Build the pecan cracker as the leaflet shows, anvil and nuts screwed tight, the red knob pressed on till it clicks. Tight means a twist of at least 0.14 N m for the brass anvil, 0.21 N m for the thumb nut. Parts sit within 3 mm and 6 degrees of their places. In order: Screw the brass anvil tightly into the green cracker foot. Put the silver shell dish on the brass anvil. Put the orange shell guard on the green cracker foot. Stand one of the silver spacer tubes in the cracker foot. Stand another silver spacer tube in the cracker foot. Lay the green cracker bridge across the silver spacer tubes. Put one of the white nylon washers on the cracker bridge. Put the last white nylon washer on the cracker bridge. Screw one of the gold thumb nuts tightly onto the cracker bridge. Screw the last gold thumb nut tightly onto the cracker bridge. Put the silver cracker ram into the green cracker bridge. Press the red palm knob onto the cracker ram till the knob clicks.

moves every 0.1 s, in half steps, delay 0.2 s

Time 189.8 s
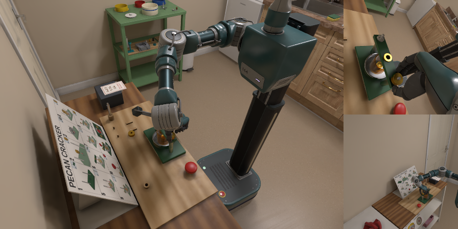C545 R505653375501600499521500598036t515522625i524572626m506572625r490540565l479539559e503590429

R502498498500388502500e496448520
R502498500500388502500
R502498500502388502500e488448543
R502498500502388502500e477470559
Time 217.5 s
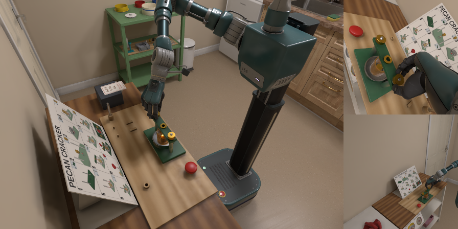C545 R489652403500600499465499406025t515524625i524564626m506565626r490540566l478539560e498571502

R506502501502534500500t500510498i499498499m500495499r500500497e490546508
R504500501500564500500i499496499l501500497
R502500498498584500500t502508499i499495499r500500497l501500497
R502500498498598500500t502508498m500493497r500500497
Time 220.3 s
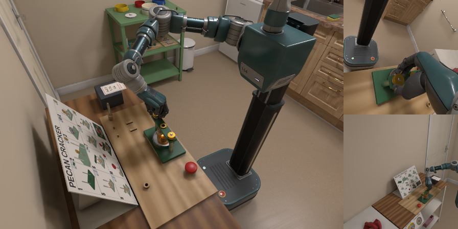C545 R489652403499600500596501472023t515526624i524563625m506564625r490543556l478542551e491586481

R502498498498602500500t501511498i499496499m500496499e524460569
R500498498498596500500t502512498i499495499m500495499
R500498498498586500500
R502498498498554502500t502511497m500494498
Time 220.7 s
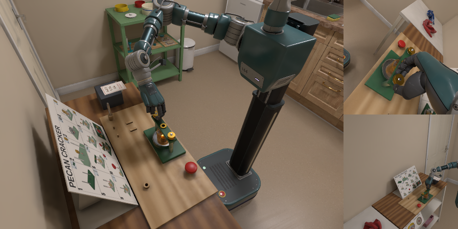C545 R489652403500600501550501413023t514526624i524563625m506565625r490543556l478542551e495580497

R502498498498522502500i499494498
R502498498t501509498i499495499m500495498
Rt501507499i499496499m500496499
Rt501506499i499497499m500497499
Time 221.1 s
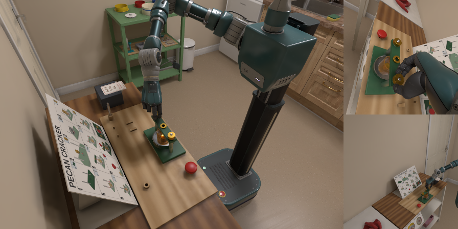C545 R489652403500600500511500401023t515527624i524564625m506565625r490543556l478542551e498571501

Rt500502500i500499500m500499500
R502498498500498500500t500500499i500500499m500500499
R502498498500490500500t500499500i500501500m500501500
R502500498502476500500t500499500i500502500m500502500
R502502500502448500500t500498500i500503500m500503500
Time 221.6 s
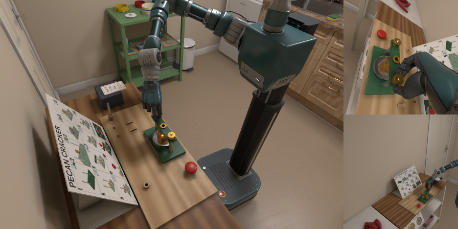C545 R489652403500600499512499401025t515525624i524565625m506566625r490543556l478542551e498571501

R502502500502422500500t500496500i500505500m500506500r500499501l500500501
R502500500502402500500t500497500i500505500r500498504l500498504
R504500499502392500500t500499500m500503500l500499503
R507500497500388500500r500498506l501499504
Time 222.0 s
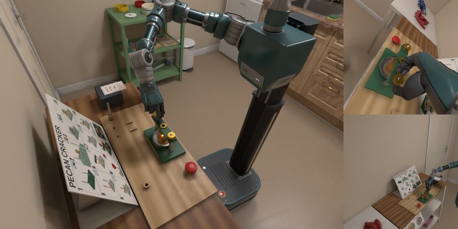C545 R488652403500600500552500414033t515522624i524569625m506570626r490543556l478542551e495580499

R505500497500386500500r500500504
R504500499502386500500r500500504l501498504e491504393
R504500499504388503500r499500503
R504498499504388503500l500499503
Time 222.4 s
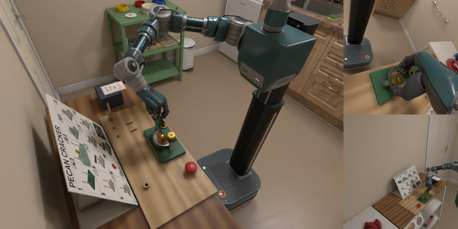C545 R489652403500600499598499478035t515522624i524571625m506572626r490541562l478540556e491587482

R502500498504388503500r500500502
R502500498502386502500e512484423
R502500498501386504500r500500501e518454432
R502498498503386505500e522442445
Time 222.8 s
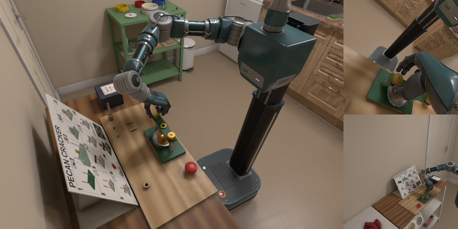C545 R489652403501600499584500555035t515522624i524571625m506572626r490541565l478539559e491586463

R502496500503388505500
R502498500502388502500
R502498500502388502500e508468499
R502500498502388502500
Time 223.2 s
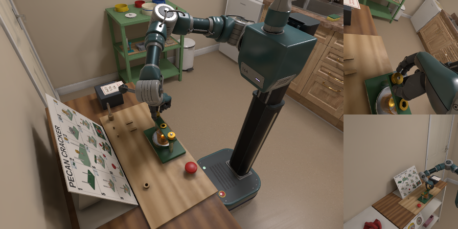C545 R489652403500600499518500598035t515522624i524571625m506572626r490541566l478539559e495577453

R503498496502388502500
R503498496502388502500
R502498498500388502500
R504498499500390502500
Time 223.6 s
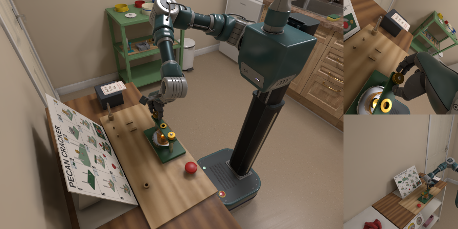C545 R488652403500600500433500574035t515522624i524571625m506572626r490541566l478539559e496569458

R504498501502390502500
R502498498502388502500
R502498500500388502500
R502498500500388500500
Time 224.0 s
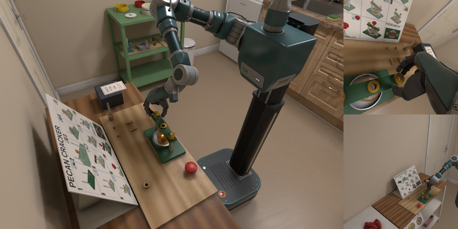C545 R489652403500600500401500513035t515522624i524571625m506572626r490541566l478539559e495566469

R502498500500390500500
R502500500500398502500e517504586
R502500500500408500500
R500500498500422500500
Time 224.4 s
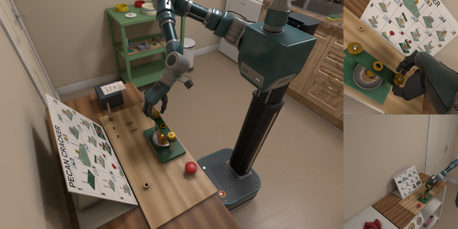C545 R489652403500600501422500438035t515522624i524571625m506572626r490541566l478539559e496567491

R496498497498442500500e508504524
R496500499498464500500
hold
hold
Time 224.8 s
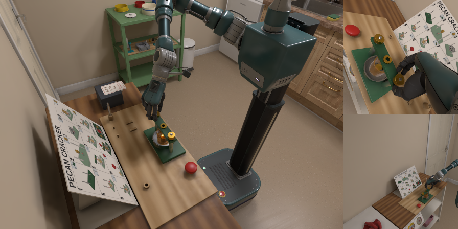C545 R489652403500600500462500407035t515522624i524571625m506572626r490541566l478539559e499566499

hold
Rt500505500i500496500m500495500e497514506
hold
Rt500505500i500495500m500495500e496520509
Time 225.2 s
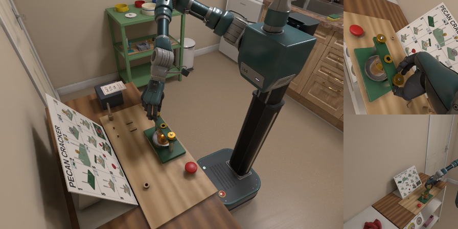C545 R489652403500600500466500406035t515522624i524571625m506572626r490541566l478539559e499566500

Rt501500500i500495500m500494500
R504498499500502500500t500499500i500495500m500495500e498518512
Ri499495500m500499500e498520512
R504500501t500506499i499500500m500499499
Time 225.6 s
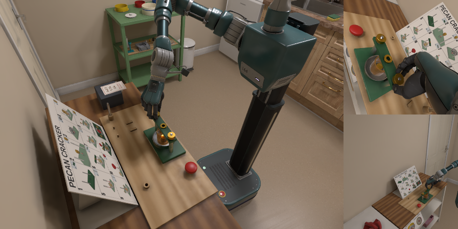C545 R489652403500600500465500406025t515525625i524565625m506565626r490541566l478539559e499569501

R504500501500506500500t501510498i499498499m500496498r500500498l501500498e497522508
R504502501500534500500r500500497e491548506
R502500498500564500500i499495498m500494498l501501497
R502500498500584500500t501508499r500500497
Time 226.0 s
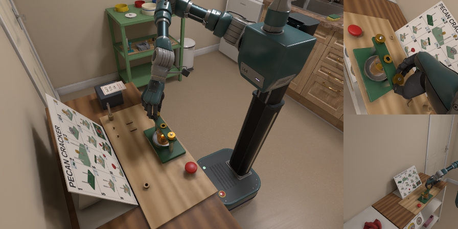C545 R489652403500600500461500408024t515527624i524565625m506565626r490541565l479539558e498573503

R503500496500598500500t501509498i499493498m500493497r500500497l501500498
R504500499498606500500t501511498l500500498
R504500499498608500500r500500497l500500498
R504500499500608500500l500500498
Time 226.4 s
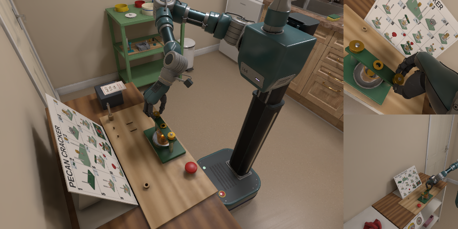C545 R488652403500600500414500448023t515527624i524564625m506565625r490540561l479540556e495579497

R504500499502608498500t502511497r500501497l500501498
R504500499502608498500r500501497l500501498e498502400
R507500497500608498500e510470402
R507500497500608498500e521446404
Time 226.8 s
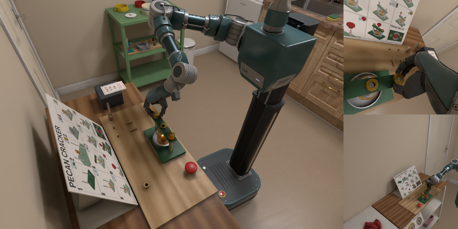C545 R488652403500600499405500532022t515527624i524564625m506565625r490541558l478541553e491581472

R504500499500608498500m500493498r500501499l500501499
R504500499500608498500
R504500499500608498500
R504500499500608498500
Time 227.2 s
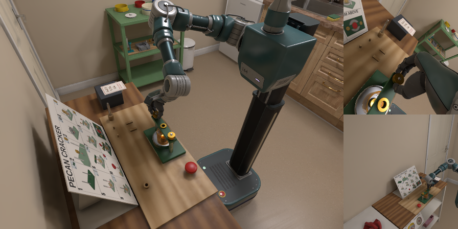C545 R488652403499600499447500585022t515528624i524565625m506565625r490542557l478541551e494575459

R504500499498608498500
R504500499498608498500
R504500501498608500500
R504500501498606500500
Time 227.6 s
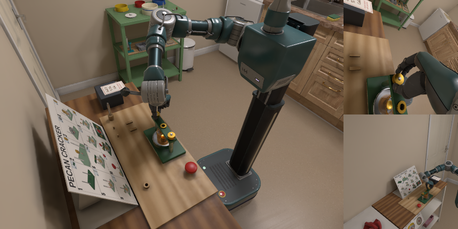C545 R488652403500600500521500598023t516527624i524565625m506565625r490542556l478542551e493581454

R504500501498606500500t499510498i499495499m500495498r499501499
R504500501498608500500t499508498i499496499m500496499
R502500498500608500500t499510498e492506564
R502500498498606498500
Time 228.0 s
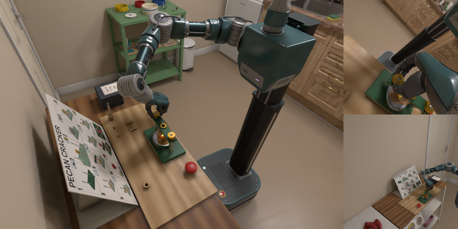C545 R488652403499600500589501546023t515526624i524564625m506564625r490543556l478542551e491587464

R502500498498606500500t501511497m500495498
R502500500498608500500t501509498
R502498500498608500500
R502498500498608500500t502510498e516482592
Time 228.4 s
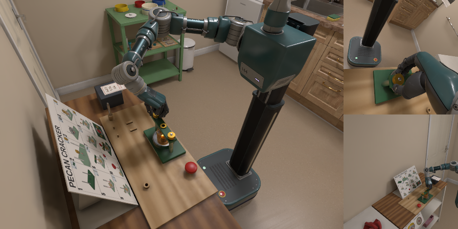C545 R489652403499600500598501481023t514527624i524564625m506565626r489543556l478542551e490587476

R502498500498606500500t502512498i499495499m499494498
R502498498498602500500t502512497
R502498498498594502500
R502498498498584502500e524432525
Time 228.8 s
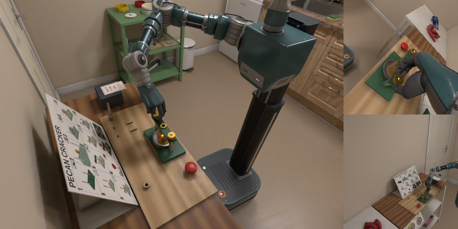C545 R489652403500600500557500418023t514527624i524564625m506565626r489543556l478542551e493583495

R502498498498556500500
hold
R502498498t502509498
Rt502508498i499496499m500495498
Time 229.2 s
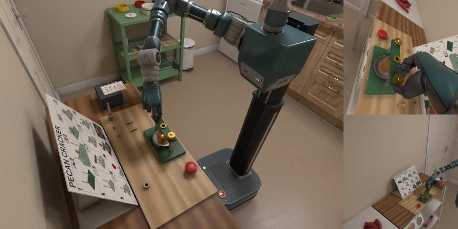C545 R489652403500600500511500401023t515527624i524564625m506565626r489543556l478542551e498572501

Rt501506499i500497499m500496499
Rt500503500i500499500m500499500
Rt499500500i500501500m500501500
R502498500500490502500t500499500m500501500
R502500500502476502500t500498500i500502500m500502500
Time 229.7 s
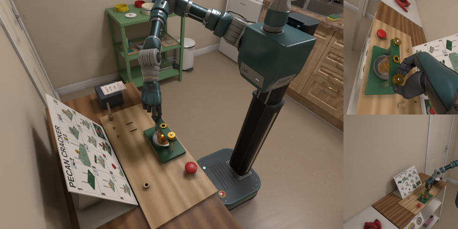C545 R489652403500600500511500401024t515526625i524565626m506565626r489543556l478542551e498571501

R502500500502448500500t500498500i500502500m500502500
R502500500502420500500t500496500i500506500m500506500r500500501l500500501
R502502500502402500500t500497500i500505500r500499504l501498503
R504500499502392500500l500499503
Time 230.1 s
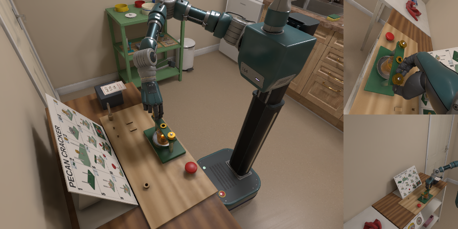C545 R489652403500600500536500407029t515524625i524567626m506568626r489543556l478542551e496576500

R505500497500388500500r500498506l501498505
R505500497500388500500m501500499r500500504l500499503
R504500499502388500500r500501504
R504498499504386503500r500500502l501500502
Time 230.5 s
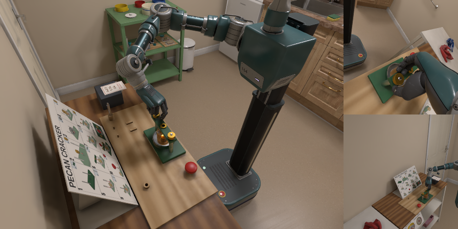C545 R488652403500600499591500458036t515522625i524572626m506572626r490541561l478540556e491586487

R504500499504386503500r500500502l501500502e504494401
R504500499504388503500
R502498498504388503500r500499501l500500502e514470421
R502500498501386504500e519448428
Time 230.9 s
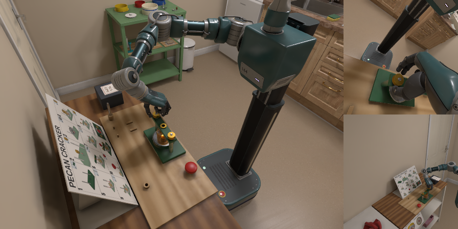C545 R489652403501600499593500537036t515521625i524572626m507572625r490541565l479539558e490587468

R502498498501386504500r500499501e520446445
R502498498501388504500
R500498498501388504500e519450475
R500498498502388502500
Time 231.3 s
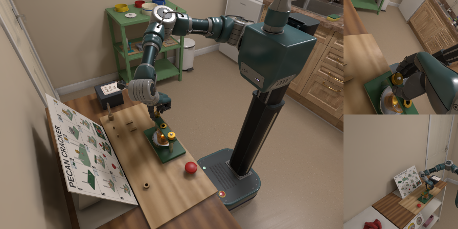C545 R489652403500600499528501596036t515521625i524572626m507572625r490540566l478539560e494578453

R502496498502388502500e513452504
R504498499502388502500
R502498498502388502500e496480544
R502500498502388502500
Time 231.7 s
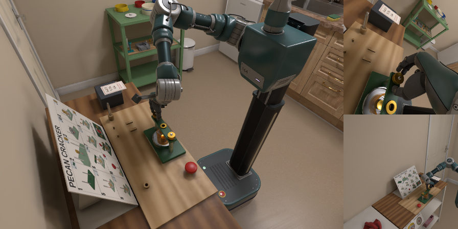C545 R488652403500600499458501591036t515521625i524572626m507572625r490540566l478539560e497570453

R502500498502390502500
R502498498500390502500
R504496499500388502500
R504498501500388502500e503494604
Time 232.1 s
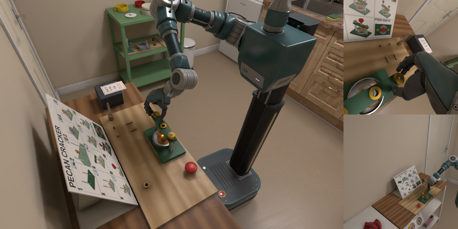C545 R488652403500600500405500533036t515521625i524572626m507572625r490540566l478539560e496565464

R502498500500388502500e503520616
R502498500502390502500
R500500502500398502500
R500500500500408500500
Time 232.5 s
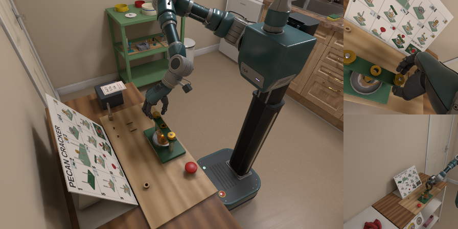C545 R489652403500600500411500454036t515521625i524572626m507572625r490540566l478539560e496565484

R500500500500422500500
R500498498498442500500e508502526
R500500498498464500500e500516520
hold
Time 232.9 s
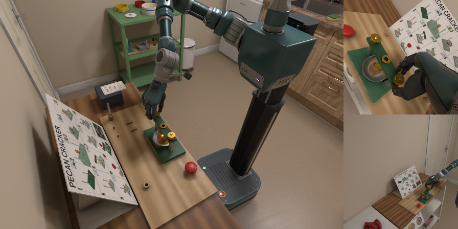C545 R489652403499600500459500409036t515521625i524572626m507572625r490540566l478539560e499566499

hold
hold
Rt500503500i500497500m500499500e499508504
Rt500506500i500494500m500495500e498512510
Ri500494500e497520508
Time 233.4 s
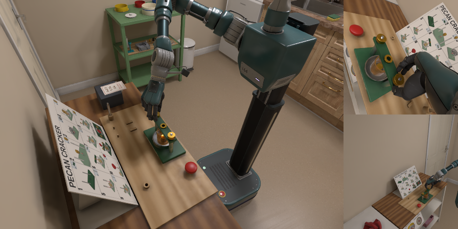C545 R489653403500600500465499406036t515521625i524572626m507572625r490540566l478539560e499568500

Rt500505500i500494500m500495500
R502500500500502500500t500501500i500494500m500495500
R502498498i500493500m499500500
Rt500505499i499497499m500499499
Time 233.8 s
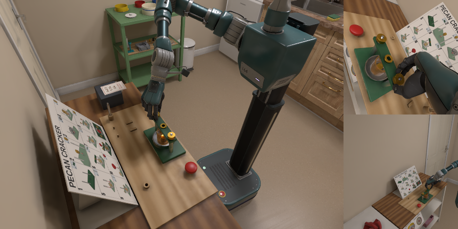C545 R489653403500600500465500406026t515526625i524566626m507567625r490540566l478539560e498570502

R504500501500506500500t501511497i499497498m500498498r500500498l501500498e498514502
R504500501502534500500t501512497m500497499r500500497e491540506
R502500500500564500500t501508498l501500497
R502498498498584500500t502508498i499494498m500496499r500500497
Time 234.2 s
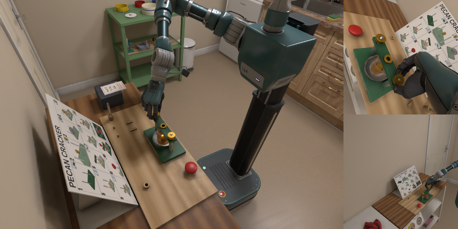C545 R489653403500600500463500407024t515527625i524564626m506566625r490540566l478539559e498571502

R503498496498596500500t502508498r500500497l501500497
R503498496500606500500t501509498i498493498m500495498
R503498496500608500500t502510497r500500497l500501498
R503498496500608500500t502511497l500500498
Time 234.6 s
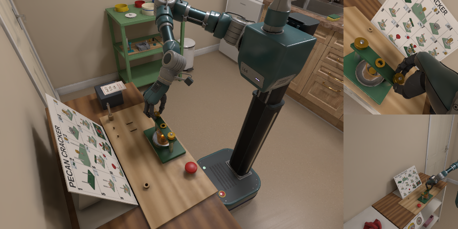C545 R489653403500600499415500448023t515528624i525565625m506567625r490540561l479539556e494578491

R502498498500608498500r500501497l500500498e492504399
R504498499500608498500l500501498
R504500499500608498500r500501498e509482406
R504500499500608498500e513476415
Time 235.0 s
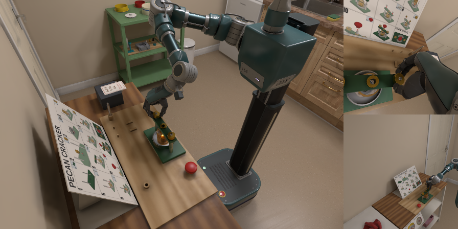C545 R488653403500600499401500513023t514528624i524564625m506566625r490540559l479540553e492578476

R504498501500610498500m500495499r500501499l500501499
R504498501500608498500
R504500501500608498500
R506500501500608498500i499493498r500501499
